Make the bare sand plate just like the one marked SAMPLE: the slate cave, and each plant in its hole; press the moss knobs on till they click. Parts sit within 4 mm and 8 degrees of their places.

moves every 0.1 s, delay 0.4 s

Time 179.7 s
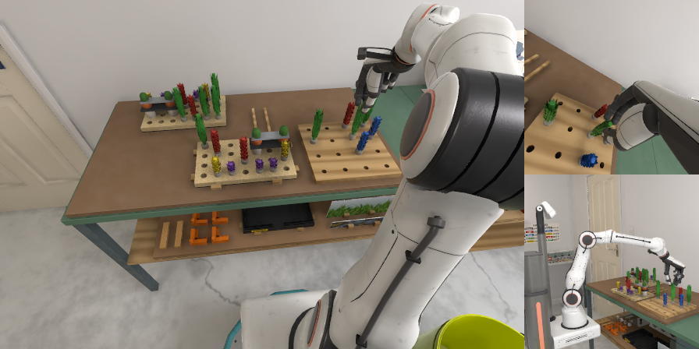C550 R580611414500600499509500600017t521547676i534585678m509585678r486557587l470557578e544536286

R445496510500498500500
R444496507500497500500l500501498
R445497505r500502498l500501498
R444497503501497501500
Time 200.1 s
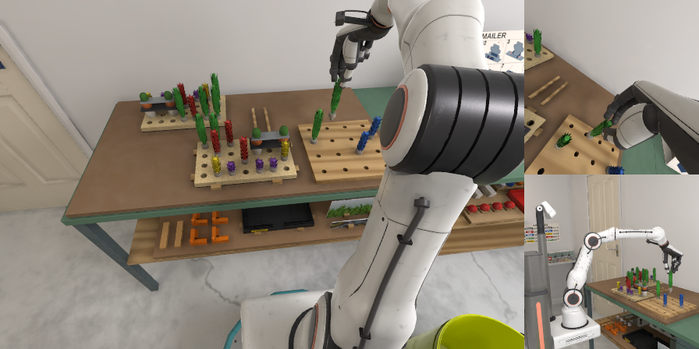C550 R556598424501600499491501600017t522548676i534587678m509585678r485561580l469559572e541538291

R447502486
R446502486
R448502487
R447503486
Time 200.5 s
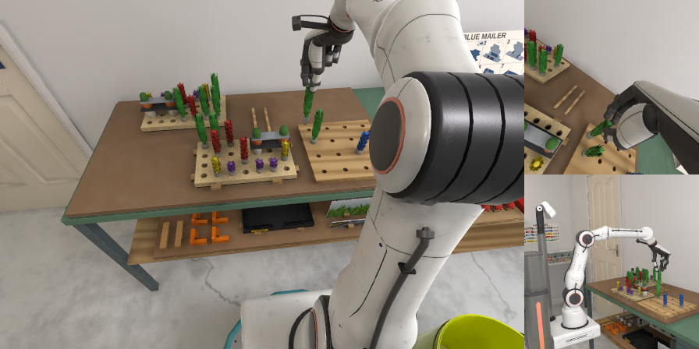C550 R533599419501600499491501600017t522548676i534587678m509585678r485561580l469559572e535535283

R448504486
R448505486
R451505487
R459508489
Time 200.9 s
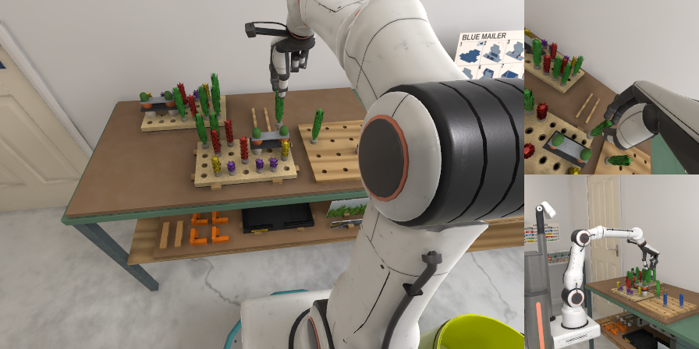C550 R509600413501600499491501600017t522548676i534587678m509585678r485561580l469559572e531534279

R471510492
R485512495
R495511498
R501508499
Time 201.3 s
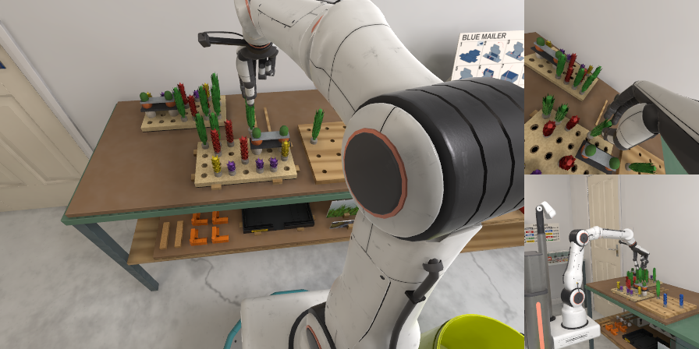C550 R488603408501600500491501600017t522548676i534587678m509585678r485561580l469559572e528534279

R501505499
hold
R501500500
hold
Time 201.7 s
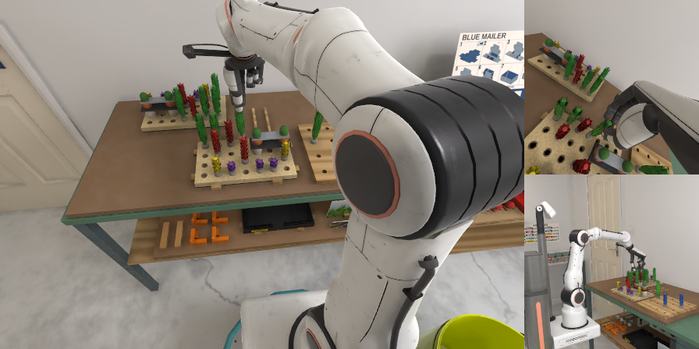C550 R484608407501600499491501600017t522548676i534587678m509585678r485561580l469559572e527534279

hold
hold
R502500500
R503501501501500500500
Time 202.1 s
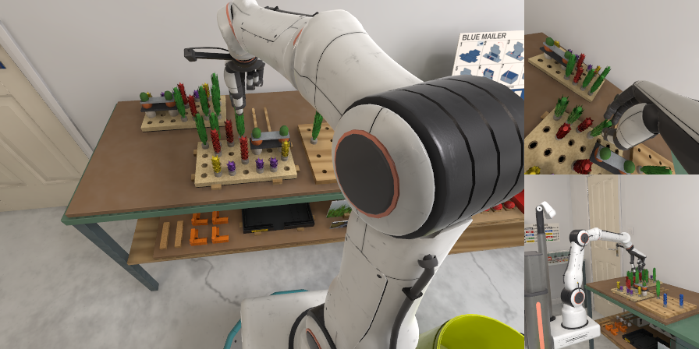C550 R484609408500600499491501600017t522548676i534587678m509585678r485561580l469559572e527534279

R503502502
R503502501
R503503501
R503505502
R502507501
R501508499
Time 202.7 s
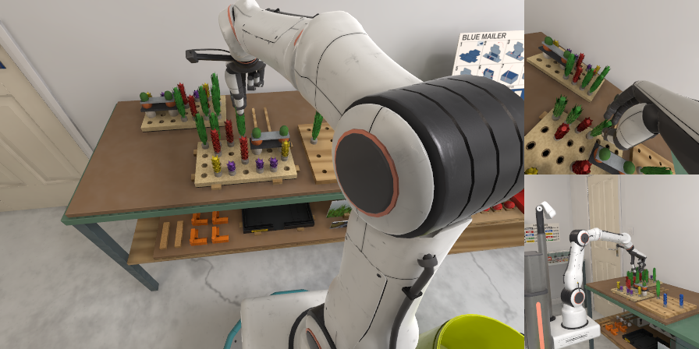C550 R484610408501600500491500600017t522548676i534587678m509585678r485561580l469559572e527534280

R501511498
R500511498
R500507499
R501503499
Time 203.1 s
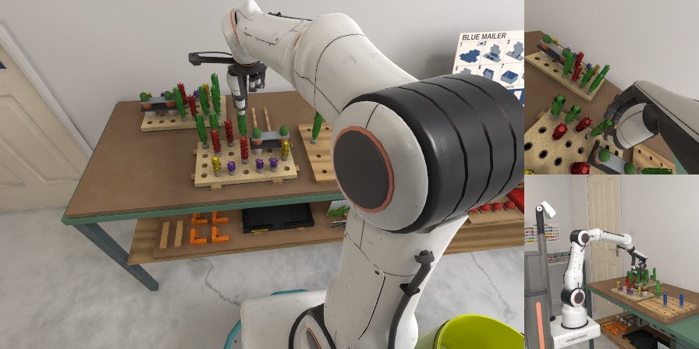C550 R485612409500600500491500600017t522548676i534587678m509585678r485561580l469559572e527535280

hold
hold
hold
R501499499
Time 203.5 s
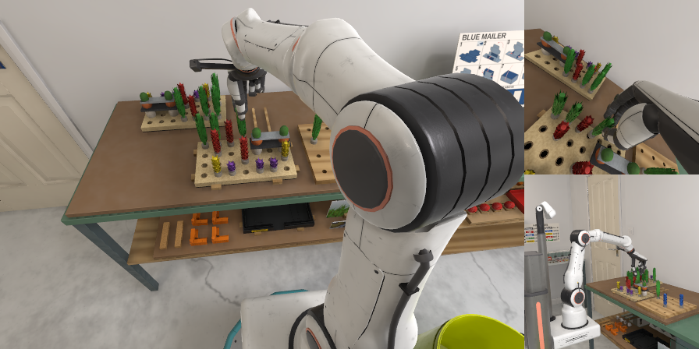C550 R485615409500600500491500600016t521548676i535588678m509583677r485561580l469559572e527535281

R501497499
R501495499
R500494499
R500495499
R501497499
